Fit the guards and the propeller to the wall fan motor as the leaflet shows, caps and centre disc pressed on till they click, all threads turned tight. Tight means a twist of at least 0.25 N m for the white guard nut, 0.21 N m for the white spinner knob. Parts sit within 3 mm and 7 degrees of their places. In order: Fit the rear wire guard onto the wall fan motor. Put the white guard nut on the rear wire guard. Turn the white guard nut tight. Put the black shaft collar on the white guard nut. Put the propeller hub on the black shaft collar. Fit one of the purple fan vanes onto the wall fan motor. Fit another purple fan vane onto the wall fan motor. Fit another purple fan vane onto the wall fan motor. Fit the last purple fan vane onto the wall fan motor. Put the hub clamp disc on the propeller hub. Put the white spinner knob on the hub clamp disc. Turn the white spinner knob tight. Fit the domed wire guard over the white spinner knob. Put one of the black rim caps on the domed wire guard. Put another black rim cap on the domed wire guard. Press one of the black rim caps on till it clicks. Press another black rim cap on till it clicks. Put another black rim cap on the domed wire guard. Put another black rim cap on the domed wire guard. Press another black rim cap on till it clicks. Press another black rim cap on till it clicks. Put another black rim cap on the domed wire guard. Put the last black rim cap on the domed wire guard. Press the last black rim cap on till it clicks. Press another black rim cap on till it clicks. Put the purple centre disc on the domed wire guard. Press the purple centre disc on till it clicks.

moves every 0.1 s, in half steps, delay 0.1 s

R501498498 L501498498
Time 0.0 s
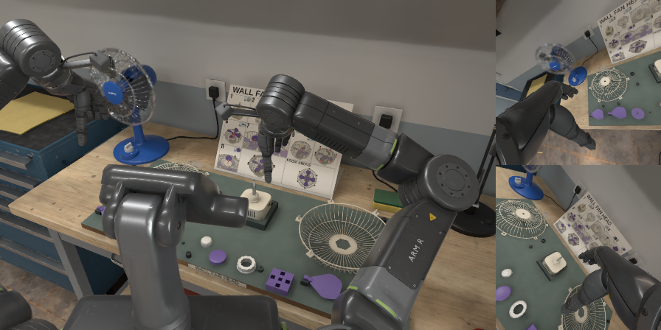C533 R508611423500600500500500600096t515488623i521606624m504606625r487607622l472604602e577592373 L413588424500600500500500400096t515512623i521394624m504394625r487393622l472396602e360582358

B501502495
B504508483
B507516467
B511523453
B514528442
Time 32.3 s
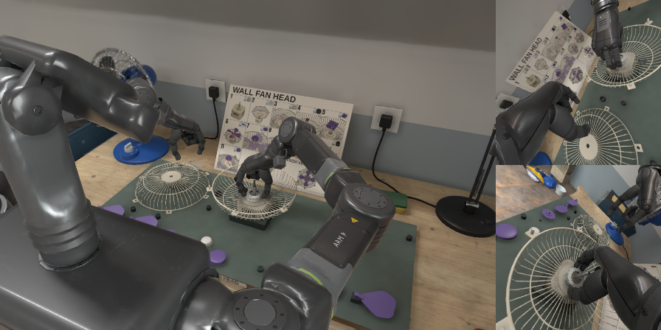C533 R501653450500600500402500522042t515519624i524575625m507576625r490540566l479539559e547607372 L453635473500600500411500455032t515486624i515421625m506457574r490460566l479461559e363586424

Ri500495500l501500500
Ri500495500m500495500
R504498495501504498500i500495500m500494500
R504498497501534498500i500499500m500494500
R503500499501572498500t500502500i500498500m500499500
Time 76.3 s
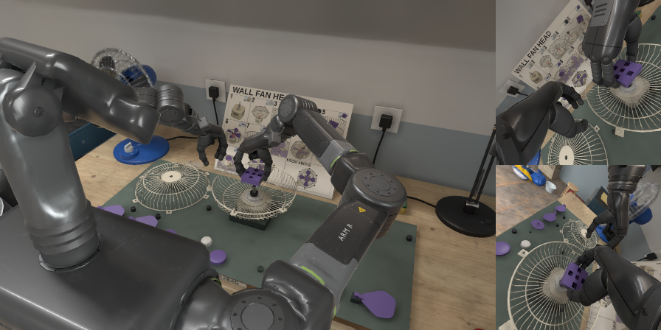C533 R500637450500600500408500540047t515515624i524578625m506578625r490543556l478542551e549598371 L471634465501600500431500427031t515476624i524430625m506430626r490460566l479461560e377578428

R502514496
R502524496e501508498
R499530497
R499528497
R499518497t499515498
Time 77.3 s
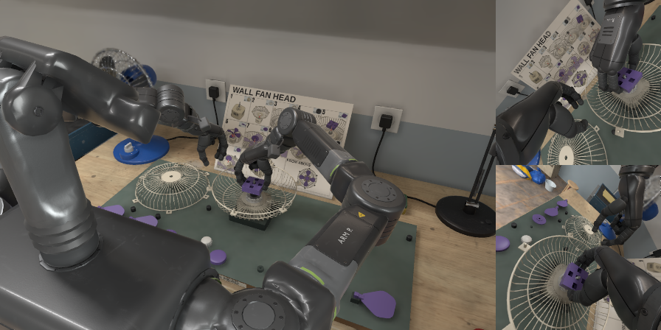C533 R500645450500600500409500541048t514515624i524577625m506577625r490543556l478542551e550602370 L471635465501600500431500427031t515476624i524430625m506430626r490460566l479461560e377577428

Rt501516498m501493499 Lt500515502i497483502m499517486
Lt500527501i495473501m499524469
Lt500531498i493472498m500521460
Lt500523497i494480496m501508468
Lm501500481
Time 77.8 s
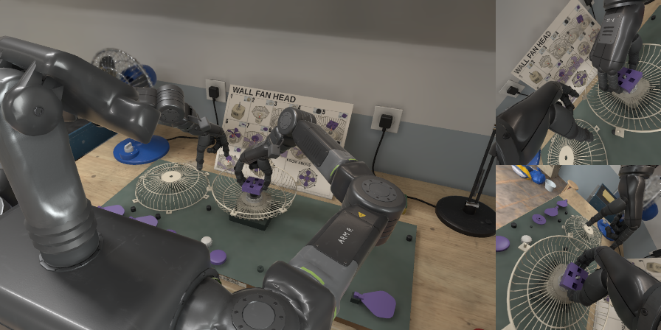C533 R500645450500600500409500541048t514515624i524577625m507578625r490543556l478542551e550602370 L471635465501600500431500427062t515505625i518400626m506456589r490460566l479461560e377577428

Lm500500491
Rt502516498i499494500m499493498 Lm500501495
hold
R499500497 L495498497t501492501i500503501
R499512497 L477502493502498501500t501487501i500509501
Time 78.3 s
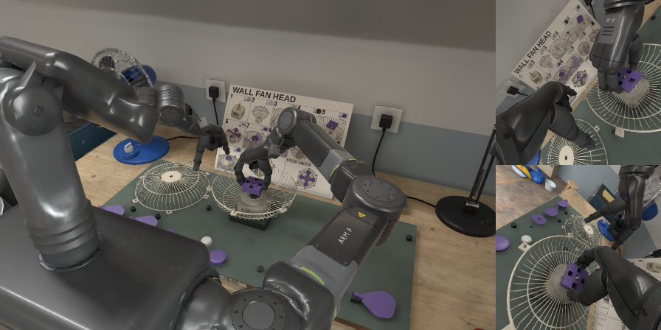C533 R500645450500600500409500541048t515515624i523577626m506577625r490543556l478542551e550602370 L471635465501600500431500427071t515512623i515396624m506456574r490460566l479461560e377577428

R499522497t501511499i500495500m500495499 L452506488502496501500t500484501i500512501
Rt500503500i500499500m500499500 L427510485501494498500t500487500i500509500
R499502497t500499500i500501500m500501500 L410512483501492498500t500487500
R499498497t500499500m500501500 L402514482500490500500t500486500i500506499e414514463
R499494497t500499500i500502500m500502500 L400516481500488500500t500486500i500510499e414516456
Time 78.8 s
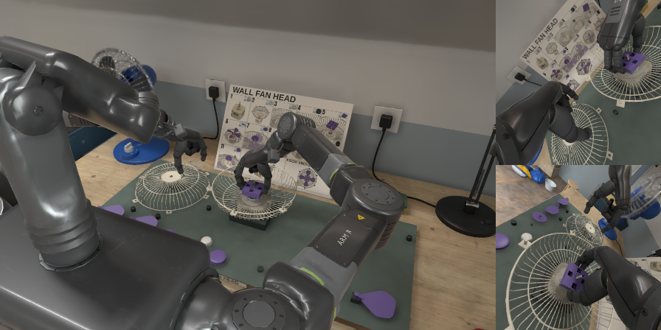C533 R500648450500600500409500541050t515513625i524578626m506578625r490543556l478542551e550603370 L454637462501600501435502424043t515491624i515410626m506456574r490460566l479461560e363580423

R501480498t500498500i500503500m500503500 L401516479501488498500t500489500i500511500e413524449
R501462498t500495500i500507500m500506500r500499502l500499501 L401516479503488499500t500491500i500511500e419524443
R502454496t500495500r500498504l501498503 L401518479502486501500t500492500i500512500
R504454491500498500500t500505500i500496500m500496500r500497510l501498508 L401518479500486500500t500494500i500512500
R515458474502488501500t500512500i500489500m500488500 L403518480500486500500t500498500i500505500
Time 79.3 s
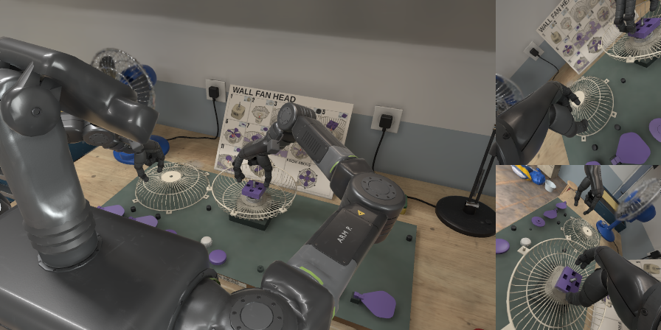C533 R500639449500600500408500540060t515509625i524584626m506583625r490541560l479540554e550599371 L423643457503600503446504416016t515474624i515429625m506456574r490460566l479461560e336588404

R524470454502476501500 L403520480502486501500t500498500i500505500
R538482432500462500500t500511500i500489500m500488500l500500502e534494470 L403522480502488501500i500503499
R546494413499448502500t500510500m500495500 L403524480500490500500t500493498i500508498m500500498r500500498l500500498
R549502408498440504500t500503500i500493500m500495500 L409524481500490500500t500499500i500501500m500500501r499500500l501500500
R547508412498434504500t500504500m500497500 L419526483502492501500t500495499i500505499m500500499r500500499l500500499
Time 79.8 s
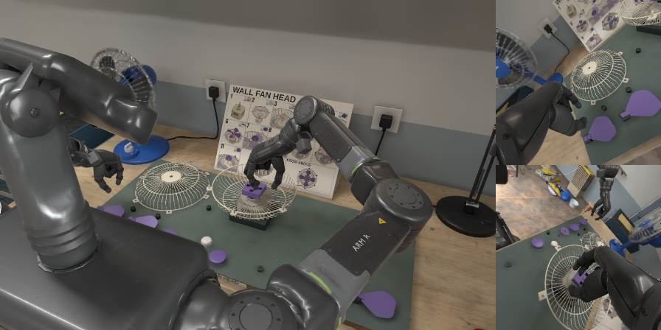C533 R510635431499600501400499502028t515526625i524568626m506568625r490540566l479539560e559600362 L397650452503600504456505410008t515469623i516436624m506457573r490460565l479461559e321599381

R545512415499432502500t500503499i500496499 L439528488502494501500t500503501i500498501m500500501r500500501l500500501
R544516417497432501500t501509498i500495499m500496499r500501498l500500498e517506479 L461524494500496500500t500498500i500502500
R544518419497432501500t500502499i500498499m500499499r500501500l501500500e516504481 L484512497t500503501i500498501e496508485
R544522417496432503500t500499500i500501500m501500500r500500501e517506479 Li499499500
R545532415495432502500m500501501l500500501e520490476
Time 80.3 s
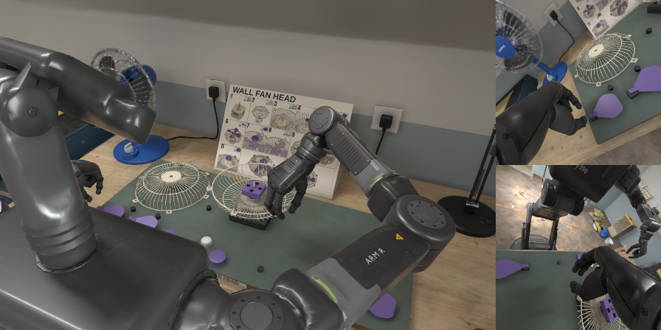C533 R521640408497600499418497442019t515530624i524564625m506565625r490541566l479539559e565602355 L387655450503600505459505409010t515470624i516435625m506457574r490460566l478461560e318601372

R544536419496436500500e522472473
R539544423497442501500e522472468
R532550433497450501500e517474475
R522548455497466501500e509490486
R511538477497480501500
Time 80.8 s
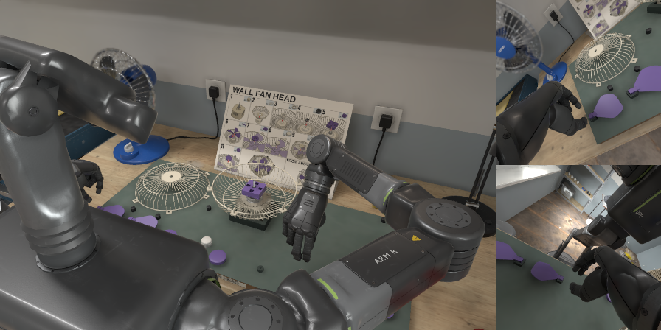C533 R530651391498600496453496412022t515528624i524565625m506565626r490540566l478539560e569597349 L387655450503600505459505409011t515471625i515435625m506456574r490460566l478461560e318601372

R504520491
hold
R503500499
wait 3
R503500499 L503498499
L504498500
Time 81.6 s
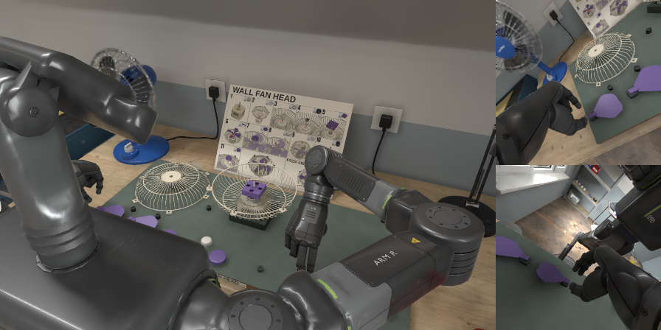C533 R531655389498600495458495409022t515528624i524565625m506565626r490540566l478539560e570598348 L387655450503600505459505409011t515471625i515435625m506456574r490460566l478461560e318601372

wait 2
R503498499
Rt500498501i500503501m500499499
Rt500489503i499514503m499490492
Rt500477502i498526502m499479474
Rt501471500i493533498m500479458
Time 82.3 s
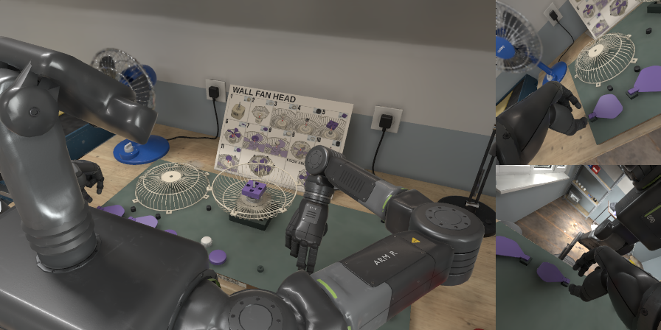C533 R531655390498600495458495409030t515522626i523574628m505559621r490540566l478539560e570598348 L387655450503600505459505409011t515471625i515435625m506456574r490460566l478461560e318601373

Rt501471497m501490461
Rt500480497i494515497m501498479
Rm501500493
Ri499503499m500500496
Rm500501496
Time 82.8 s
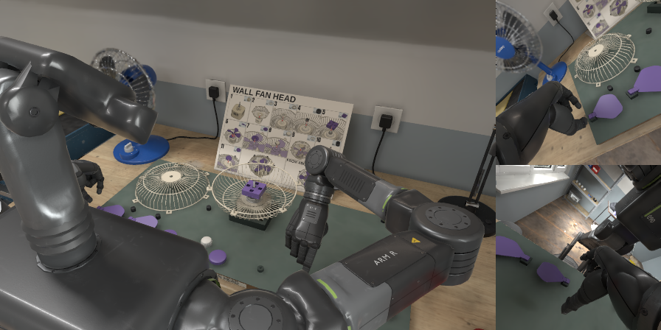C533 R531655390498600495458495409070t515489623i516604624m506542578r490540566l478539560e570598348 L387655450503600505459505409011t515471625i515435625m506456574r490460566l478461560e318601373

L503508499500498500500
L503522499
R503500499500498500500 L503532499500498500500
L503536499
R501500498 L503536499
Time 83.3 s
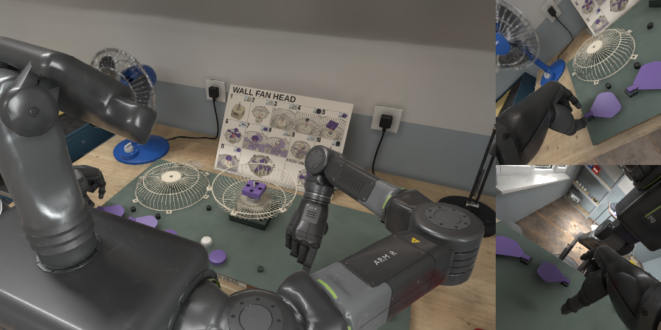C533 R531655390498600495459495409072t515488623i516605624m506544574r490540566l478539560e570598348 L388661450502600505460505408011t515471625i515435625m506456574r490460566l478461560e319601374

L503530499
L501518498
hold
hold
Lt500495500i500502501
L503498499t500494500i501504501
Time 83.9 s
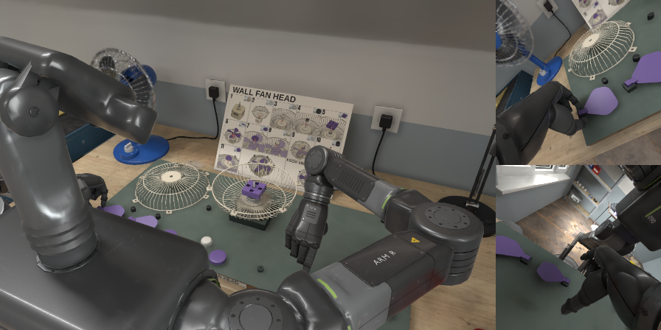C533 R531655390498600495459495409072t515488623i516605624m506544574r490540566l478539560e570598348 L388666450503600505460505408011t515471625i515435625m506456574r490460566l478461560e319600375

Lt500494500i501505500
Lt500494500i501507500
Lt500500499i500507500
Lt500497499i500503499
Lt501491497i501507497m500500499r500500499l501500499
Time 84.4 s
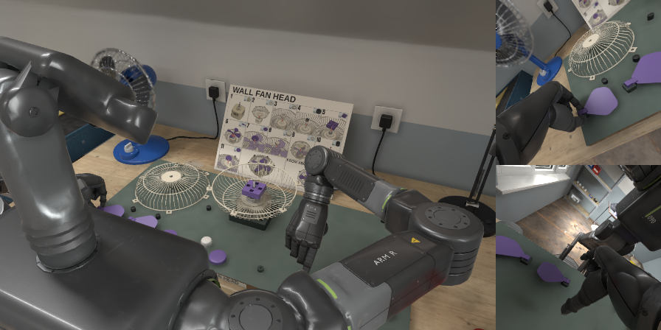C533 R531655389498600495459495409072t515488623i516605624m506544574r490540566l478539560e570598348 L388666451503600505460505408003t515466625i516440627m506457574r490460566l478461560e319600376

Lm500500497r500500497l501500498
Lt500491498i501507498l501500497
Lt500491497i501508497m500500497r500500497
Lt501490497i502509497m500500497r500500497l500500497
Lt501489497i502511496m500500497r500500497
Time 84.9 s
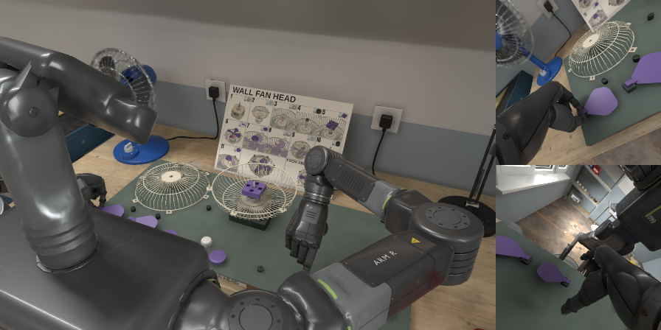C533 R531655389498600495459495409072t515488623i516605624m506544574r490540566l478539560e570598348 L388666450503600505460505408000t515463624i516443625m506456571r490460563l479461557e319600376

hold
Rt500508501i500497501 L501496498t501487496i502512496m500500497r500499498l500499498
R501500498500498500500t500513501i499492501e499492502 L503480499t501486495i502514495m500500497r500499498
Rt500515501i500489501e498486504 L509460500501502503500t501485495i502515494m500500497r500499498l501499498
R501500498t500513500i500488500 L533450496501510503500
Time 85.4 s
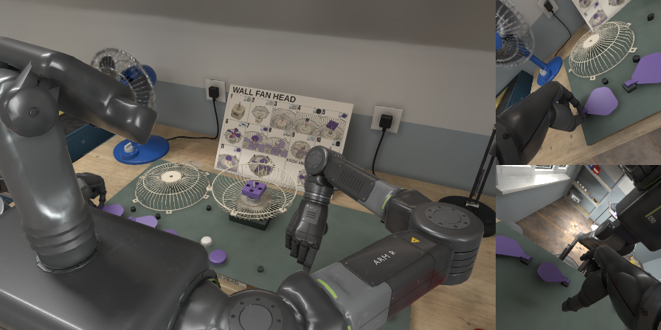C533 R531655389498600495460495409059t515498624i515599625m506544574r490540566l478539560e570596349 L388664451502600505460505408000t515462624i516443625m506456566r490459559l479460554e319600375

R503502499t500513500i500487500e498490504 L561452494499518502500m500500497r500499498l500499498
R503504499t500514500i500487500 L586454493498526504500
Rt500515500i500487500 L599456492497532505500
R501502498t500512500i500487500 L604460492497538507500t503485494m500499499r499499499l500499499
R501502498t500509500i500488500 L605462491498542508500e553462583
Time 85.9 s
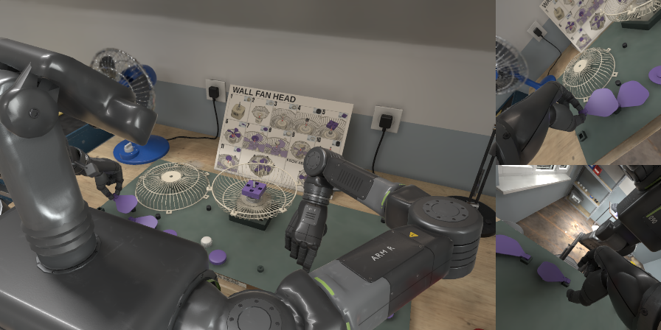C533 R531656389498600495460495409031t515516624i515581625m506544574r490540566l478539560e569595349 L405653449500600504444503417000t515463624i516443625m507456563r490458557l478459551e324596387

R501502498t500508500i500489500 L605464491499544506500e559454580
R501502498t500499500i500498500r500500499 L605464489499546506500e567454577
Rt501506499i501493499m500500498r500500498l500500498 L605466491501548507500
R501500498t500502500i500497500m500500501r500500499l501500500 L607466490501550507500
Rt500504499i500496499m500500499 L605470489501550507500
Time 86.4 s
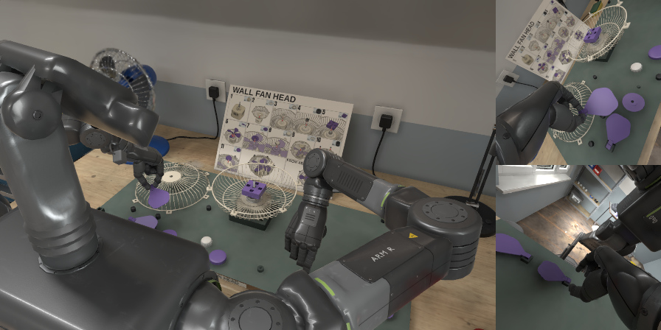C533 R531657390498600495460495409016t515525624i516569625m506544574r490540566l478539559e569596349 L433643447494600504414497449000t515463624i516443625m507455563r490458556l478458551e341585409

R499502497t500509498i500492498m500500498r500501498l500500499 L607472490503550508500
Rt499500500i499500500m500500501r500500501l500500501 L609472490504550506500
R499502497t500504499i500496499m500500499r500500499l500500499 L605476489504548506500e603482545
Rt500495502i499504502m500500502r500500502l500500501 L607476490505546504500e606484538
R499502497t500502500i500498500m500501500r500500501 L606478491505544504500e608490530
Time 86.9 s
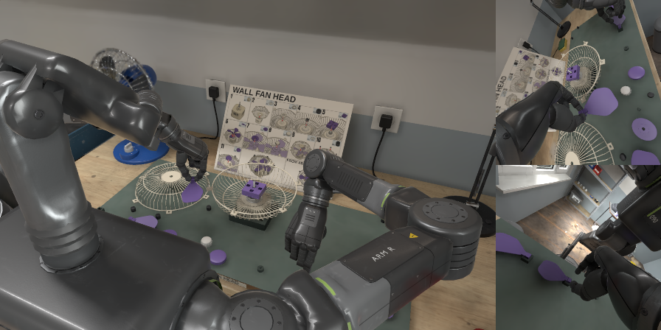C533 R531657390498600495460495409007t515531623i515563624m506543573r490540565l479539559e569596349 L462636445489599510401490493000t515463624i516443625m507455563r490458556l478458551e368578425

Rt501508498i501493498m500500498r500500498l500500498 L606484491505542504500e613500523
R499500497t500498500i500501500m500500501r500500501l500500501 L605490493505538503500e617508516
R497500496r500500501 L602502496505532503500e609516508
R497500496 L588518498504526502500e598524503
R498500499 L551530500504518500500
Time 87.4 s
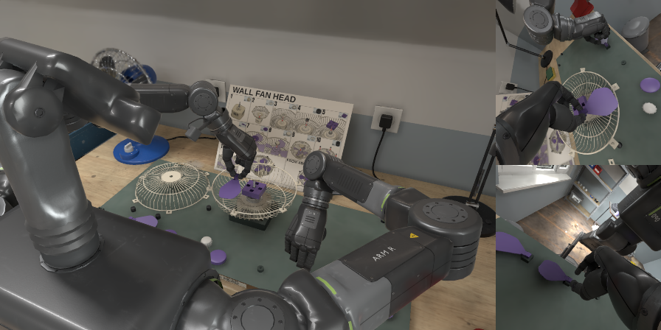C533 R531658389498600495460495409007t515531624i516563625m506543574r490540566l478539559e569596349 L492634444490598518406485529000t515463624i516443625m507455563r490458556l478458551e399578430

R496506498l501500500 L519534502503510499500
R495518497 L501520503
R493530497 L496506500
R495532497
R496526498t500503500i500498500
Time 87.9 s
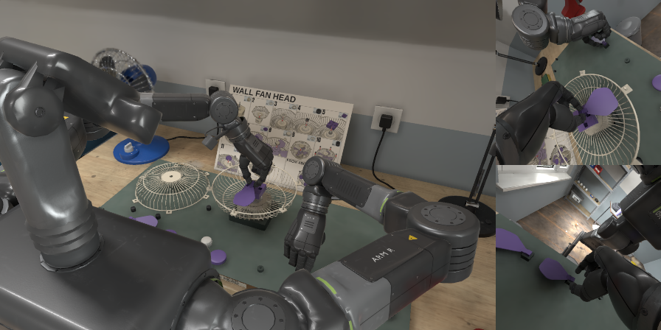C533 R530663389498600495460494409011t515528624i515565625m506544575r490540566l479539560e569600349 L499640445491598520409484537000t515463624i516443625m507455563r490458556l478458551e407583430

R499514497t500505500i500496500
hold
Rt500504500i500496500
Rt500503500i500496500
Rt500503500i500498500
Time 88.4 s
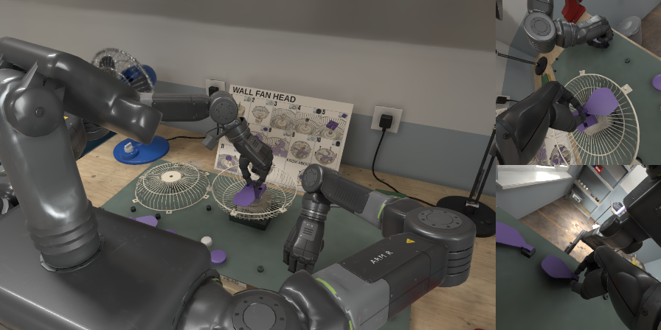C533 R530666389498600495460495409005t515533624i515561625m506544574r490540566l479539560e569601349 L499640445491598520409484537000t515463624i516443625m507455563r490458556l478458551e407583431

Rt500501500
Rt500506498i501493498m500500498r500500498l500500498
Rm500500497r500500497
Rt500506498i501493498m500500497l500500497
Rt500506499i501493498m500500497r500500497
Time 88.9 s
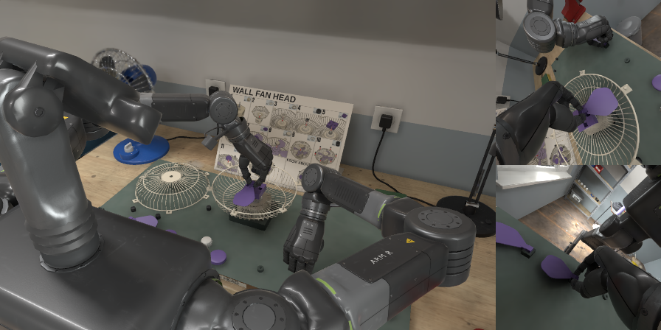C533 R530666389498600495460495409000t515536624i516558625m506544572r490540564l479539558e569601349 L499640445491598520409484537000t515463624i516443625m507455563r490458556l478458551e407583431

Ri501492497m500500497r500500497l500500498
Rt501508498i502491497m500500497l500500498
Rt501510497i502489497m500500497r500501497l500501498
hold
Rt501512496i502487496m500500497r500501498l501501498 L496498498
Rt501514495i502486494m500500497r500501498l500501498 L494498499
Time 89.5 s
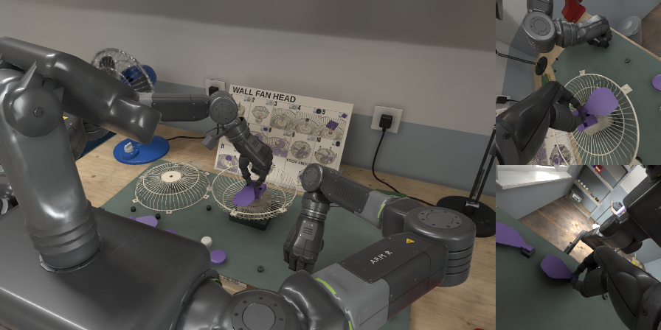C533 R530666389498600495460495409000t515537624i516557625m507544568r490541560l479540555e569601349 L499640445491598520409484537000t515463624i516443625m507455563r490458556l478458551e407583431

Rt501515495i502485494m500500497r499501498l500501498
R498500499501498498500
Rt502515495m500501498r500501498l500501498
R498500499500500500500
L499500497
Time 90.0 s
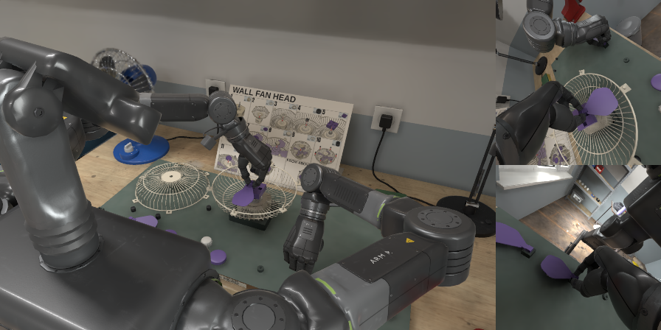C533 R530666389498600495460495408000t515537624i516557625m507545564r490542557l478542552e569601350 L499640445491598520409484537000t515463624i516443625m507455563r490458556l478458551e407583431

L499506497502502501500
L497508496
L496506498
L498502499
L500500496500498500500
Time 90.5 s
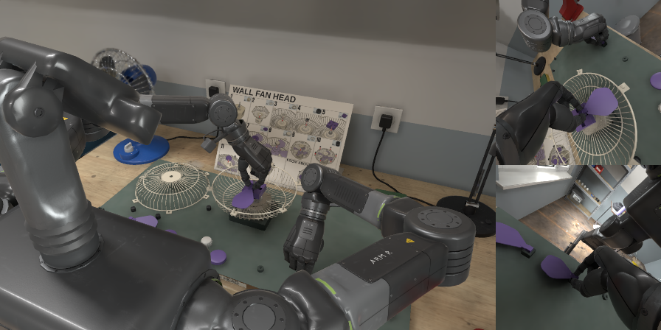C533 R530666389498600495460495408000t515537624i516557625m507545563r490543556l478542551e569601350 L499642444491597521409483538000t515463624i516443625m507455563r490458556l478458551e407584431

L502500492500496500500
L502498492500496500500
L499498497495498497500
L496500503483500494500
L492500507478500491500
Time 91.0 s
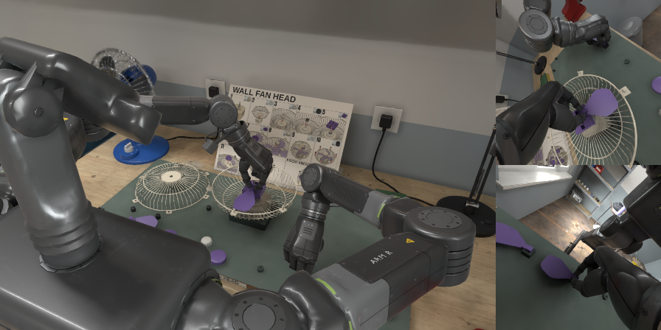C533 R530666389498600495460495408000t515537624i516557625m507545563r490543556l478542551e569601350 L499642443492598517408486536000t515463624i516443625m507455563r490458556l478458551e407584431

L492502507476500490500
L494504508476500490500
L495504511476502490500
L495504506481504493500
L496500503491502496500
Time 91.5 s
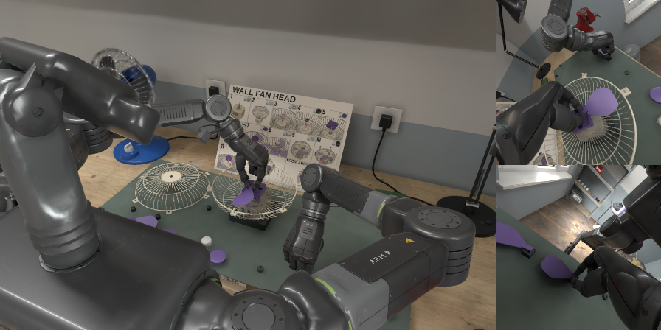C533 R530666389498600495460495408000t515538624i516557625m507545563r490543556l478542551e569601350 L498643445500600495408502539000t515463624i516443625m507455563r490458556l478458551e405593432

hold
hold
R498496499
R498482499 L498500499
R497462501500504500500e503478499 L497502501
R492446512503522499500 L496504498500502500500e504496500
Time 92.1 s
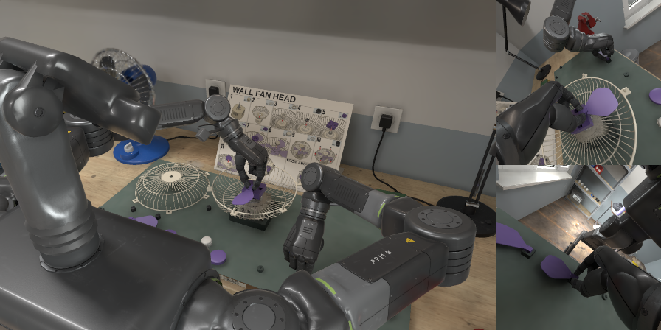C533 R530665389498600495460495408000t515538624i516557625m507545563r490543556l478542551e569600349 L499643445501600493408504539000t515463624i516443625m507455563r490458556l478458551e406595432

R487438523504542500500 L496502498t501489496i502511496e503496499
R481440535504558500500 L498498499t500496499i500504499
R475452543504566500500 Lt500501500i500499500
R472456549507568499500 Lt500501500i500499500
R471462546507568499500 L498494499t500502500i500498500
